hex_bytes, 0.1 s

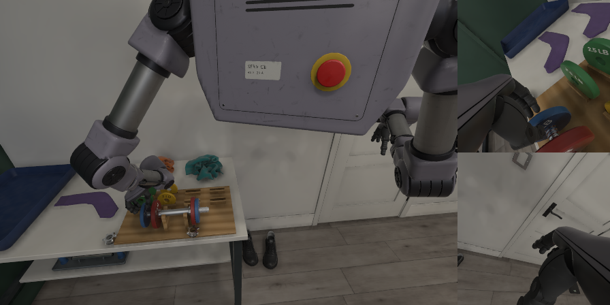R 615 443 785, 0 100 0, 31 0 95, 96, tips 15 -12 123, 26 105 124, 5 106 125, -16 106 122, -40 102 103. L -381 650 671, 8 100 0, 100 -8 4, 22, tips 15 -28 124, 22 -65 125, 5 -65 125, -12 -64 121, -31 -60 109. Base. Camera 1590, -1 51 86, 100 2 0

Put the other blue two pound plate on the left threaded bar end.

8008008008008008000008008008008008008008008008008008008008008008007FE8067D87338047D8C22800800800800800800800800800800800800800800800800800800
